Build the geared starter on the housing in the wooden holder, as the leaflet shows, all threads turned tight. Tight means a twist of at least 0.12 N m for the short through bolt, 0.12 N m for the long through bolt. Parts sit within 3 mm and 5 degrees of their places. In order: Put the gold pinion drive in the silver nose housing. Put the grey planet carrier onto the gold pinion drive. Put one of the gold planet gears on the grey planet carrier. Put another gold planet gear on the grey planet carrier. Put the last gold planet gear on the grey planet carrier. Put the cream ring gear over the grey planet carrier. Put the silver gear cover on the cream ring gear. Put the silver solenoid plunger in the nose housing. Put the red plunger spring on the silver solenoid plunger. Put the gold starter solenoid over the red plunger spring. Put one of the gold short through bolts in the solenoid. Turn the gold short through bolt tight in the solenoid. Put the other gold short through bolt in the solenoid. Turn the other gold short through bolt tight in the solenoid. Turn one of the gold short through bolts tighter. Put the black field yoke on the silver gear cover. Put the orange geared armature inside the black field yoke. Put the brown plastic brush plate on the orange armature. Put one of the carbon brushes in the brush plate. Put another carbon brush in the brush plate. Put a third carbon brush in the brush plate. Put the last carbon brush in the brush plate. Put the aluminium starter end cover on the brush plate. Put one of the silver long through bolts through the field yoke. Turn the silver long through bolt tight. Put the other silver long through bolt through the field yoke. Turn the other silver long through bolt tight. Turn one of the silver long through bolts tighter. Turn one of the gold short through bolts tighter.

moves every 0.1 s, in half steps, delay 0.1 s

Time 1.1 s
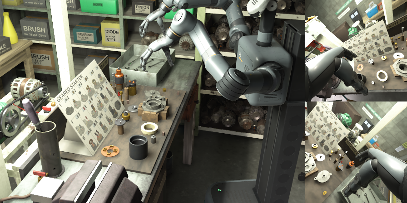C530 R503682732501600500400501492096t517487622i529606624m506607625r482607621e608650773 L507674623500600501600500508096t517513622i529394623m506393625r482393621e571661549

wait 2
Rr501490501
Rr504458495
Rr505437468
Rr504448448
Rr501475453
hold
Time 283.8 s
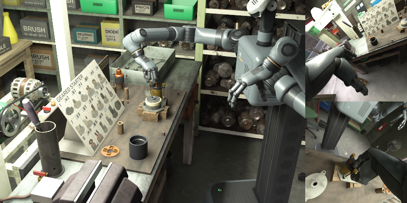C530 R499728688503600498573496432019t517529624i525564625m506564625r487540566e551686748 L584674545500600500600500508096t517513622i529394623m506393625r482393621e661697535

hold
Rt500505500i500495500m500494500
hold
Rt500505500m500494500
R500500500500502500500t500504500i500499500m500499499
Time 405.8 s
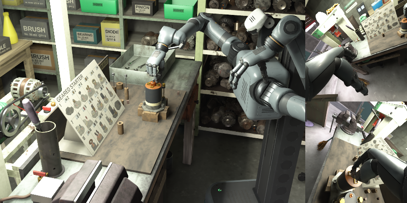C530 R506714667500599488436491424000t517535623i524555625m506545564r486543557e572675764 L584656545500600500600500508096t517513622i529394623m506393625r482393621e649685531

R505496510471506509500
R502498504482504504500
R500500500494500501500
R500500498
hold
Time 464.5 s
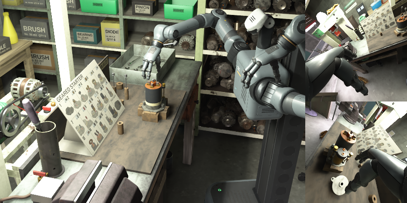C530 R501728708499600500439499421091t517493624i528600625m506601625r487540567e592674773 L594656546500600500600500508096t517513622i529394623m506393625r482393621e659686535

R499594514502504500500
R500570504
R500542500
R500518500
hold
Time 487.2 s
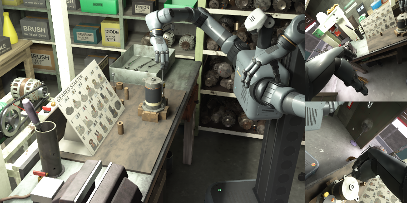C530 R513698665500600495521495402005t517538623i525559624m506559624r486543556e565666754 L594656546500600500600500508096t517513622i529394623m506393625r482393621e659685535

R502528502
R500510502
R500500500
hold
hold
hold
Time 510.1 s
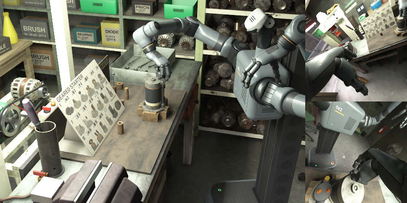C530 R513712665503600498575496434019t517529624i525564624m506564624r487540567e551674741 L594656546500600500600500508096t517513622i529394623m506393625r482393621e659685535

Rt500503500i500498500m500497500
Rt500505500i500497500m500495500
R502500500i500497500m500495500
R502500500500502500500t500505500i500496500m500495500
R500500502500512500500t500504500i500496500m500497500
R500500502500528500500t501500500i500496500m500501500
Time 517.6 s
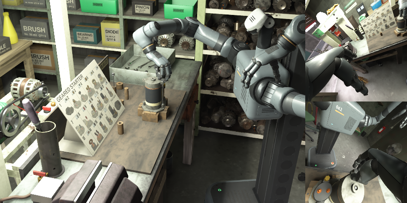C530 R513712665503600498575496434015t517532624i525563624m506563624r487540566e551674742 L594656546500600500600500508096t517513622i529394623m506393625r482393621e659686535

R502500500500502500500t500504500i500496500m500495500
R502500500500512500500t500504500m500500501
R500500502500528500500t500499500i500496500m500501500
R500500502500558500500t500505499i500499500m500498499e538482545
R502500500500588500500t501509497i500498499m500495498r500500498
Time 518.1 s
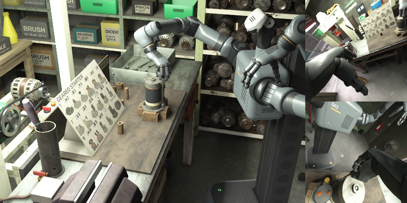C530 R513712665503600498568496427010t517535624i525560625m506561625r487540566e553674744 L594656546500600500600500508096t517513622i529394623m506393625r482393621e659685535

R504498500500602500500r500500497
R504498500498604502500t502509497i500496498e578472561
R504498498498600502500t502509497i500495498r500500497
R504498498498594502500t502511496i499494498m500496498r500500497e563472532
R504498498498590500500t502512496i499493498m500495498
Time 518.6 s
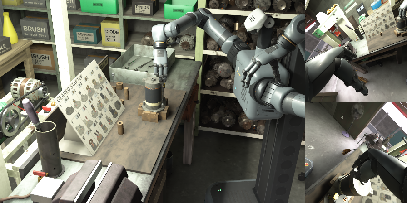C530 R514712665500600498487498401008t517536623i525561624m506559624r487540563e571667759 L594656546500600500600500508096t517513622i529394623m506393625r482393621e659685535

R502498496498588500500r500500497
R502498496498590502500
R502498496500592502500m500496498r500501497e499476484
R499498494500596502500
R499498494500600502500
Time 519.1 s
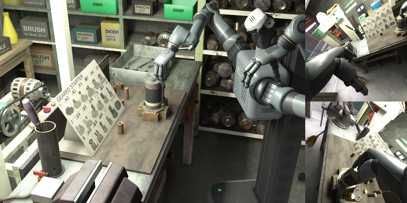C530 R514713665497600498418497443007t516537623i525561624m506558624r487540559e578662761 L594655546500600500600500508096t517513622i529394623m506393625r482393621e659685535

R497498494500604502500r500501499e455454428
R495498494500606500500
R495498494502606500500e454452396
R493498495502606500500r500501499e465450385
R494498497502606500500
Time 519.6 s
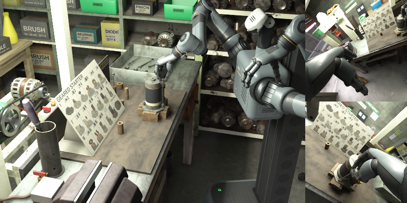C530 R514713664497600501406496534007t516536623i525560624m506558624r487542557e567651742 L595656546500600500600500508096t517513622i529394623m506393625r482393621e659686535

R494498497502606500500e477470388
R494500497502600500500e501462383
R496500498502578500500e519460398
R496498498502552500500e521470426
R496498500502526498500
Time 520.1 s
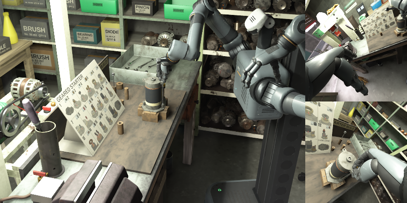C530 R513712664498600504467496594007t516536623i525560624m506559624r486543556e565641714 L595656546500600500600500508096t517513622i529394623m506393625r482393621e659686535

hold
R498500500t504512496
hold
Rt503509498i500496499m500497499
Rt500502500i500499500m500499500
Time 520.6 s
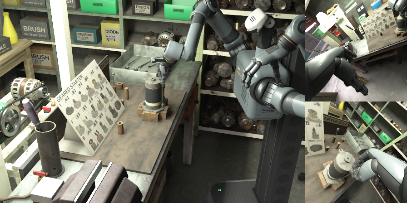C530 R513712664499600505478495597007t516536623i525560624m506559624r486543556e566639710 L595656546500600500600500508096t517513622i529394623m506393625r482393621e659686535

Rt499499500i500501500m500501500
Rt500499500i500501500m500502500
Rt500498500i500502500m500502500
Rt500498500i500503500m500503500
Rt500497500m500504500
Ri500501500m500503500
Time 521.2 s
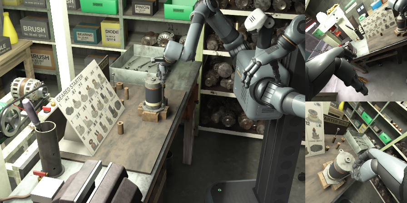C530 R513712664499600505478495597013t515533624i525563625m506562624r486543556e566639709 L594656546500600500600500508096t517513622i529394623m506393625r482393621e659686535

Rt501497500m500501500r500498504
Rr500499505
Rt501498500i500501500r500499505
Rr500499506
R500498500500498500500r500499505
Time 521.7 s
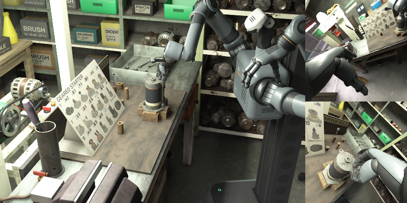C530 R513712664500600505478495597018t516530624i525564625m506564624r487541561e566639709 L594656546500600500600500508096t517513622i529394623m506393625r482393621e659686535

R500498500500488500500m500501500r500499504
R502498500500470500500r500500502
R502500502500438500500e519492550
R502500502498410500500
R504498502498398500500
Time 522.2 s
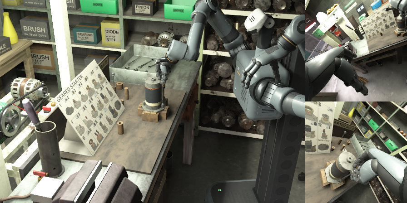C530 R513712664499600505454495589020t516529624i525565625m506565624r487540566e568638715 L594656546500600500600500508096t517513622i529394623m506393625r482393621e659686535

R504498502500396502500e530516608
R502500504500396502500
R502500502500394500500
R502500504500394498500e532554607
R503500506498396500500
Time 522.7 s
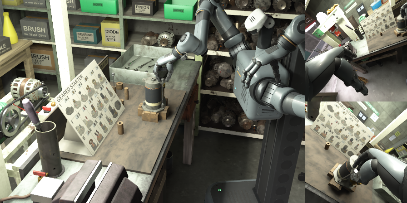C530 R514712664496600502400496503020t516529624i525565625m506565624r487540566e577647748 L594656546500600500600500508096t517513622i529394623m506393625r482393621e659686535

R501500506498402500500
R498500504500406500500
R496500504500412500500e510526525
R496498502498416498500e493526515
R496498502500414498500e469540509
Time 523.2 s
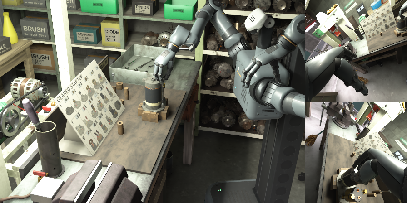C530 R514713665497600499428497431020t516529624i525565625m506565624r487540566e581656759 L594656546500600500600500508096t517513622i529394623m506393625r482393621e659686535

R496500504500410500500e448556503
R496502504500404500500e435556488
R496500502500398498500
R498500498502396498500
R498500498502394498500
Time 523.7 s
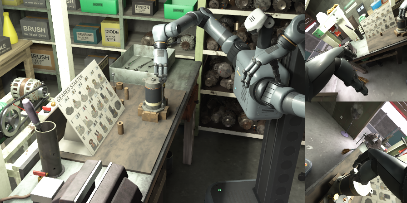C530 R514712665500600496504496400020t516529624i525565625m506565624r487540566e568668758 L594655547500600500600500508096t517513622i529394623m506393625r482393621e659686535

R498502500502398498500e427522427
R498502500502422498500
R500502500502448498500
R502502502502474500500
hold
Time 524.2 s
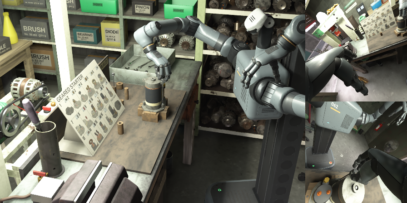C530 R513712665503600497573496431020t516529624i525565625m506565624r487540566e552674743 L594656546500600500600500508096t517513622i529394623m506393625r482393621e659685535

hold
hold
hold
Rt500504500i500497500m500497500
Rt500506500i500495500m500495500
hold
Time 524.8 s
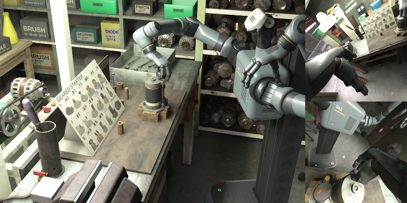C530 R513712665503600498575496434019t516530624i525564625m506564624r487540566e551674742 L594656546500600500600500508096t517513622i529394623m506393625r482393621e659685535

R500500500500502498500t500505500i500495500m500495500
R500500500500512500500t500505500i500495500m500501500
R500500500500528500500t500501500i499495500m500501500
R502500502500558500500t501504498i500498499m500498499e538482545
R502500500500588500500t501509497i500496498m500494498r500500498
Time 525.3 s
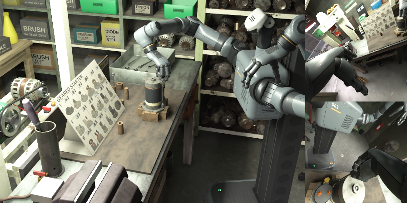C530 R513712665503600498568496427009t516535624i525559625m506562625r487540566e553674744 L594656546500600500600500508096t517513622i529394623m506393625r482393621e659685535

R502500500500604502500t502511496r500500497
R502498500498604502500t502511496i500494498m500495498e578474563
R502498500498598502500t502512496m500495498r500500497
R502498498498594502500i499493497r500500497e563470530
R502498498498592500500
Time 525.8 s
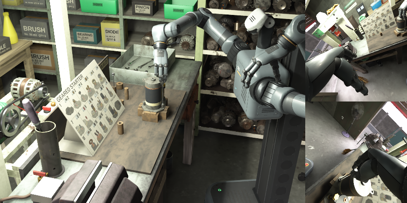C530 R514713665500600498487498401006t517537623i525559625m506559624r487540563e571667759 L594656546500600500600500508096t517513622i529394623m506393625r482393621e659685535

R500498498498590500500r500500497
R500498498498590500500
R500498496498592502500e499478484
R500498496500596502500t501511496r500501498
R498498496500600500500
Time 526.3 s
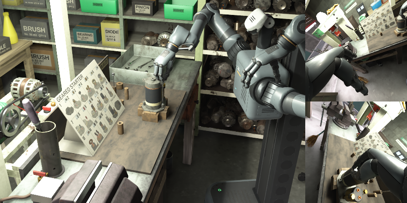C530 R514713664497600499418497443006t517537623i525559624m506559624r487540559e578661761 L594656546500600500600500508096t517513622i529394623m506393625r482393621e659686535

R496498496498604500500e457454428
R496498496498606500500r500501499
R496498496500606500500
R496500496500606500500e465450389
R496500498500606500500
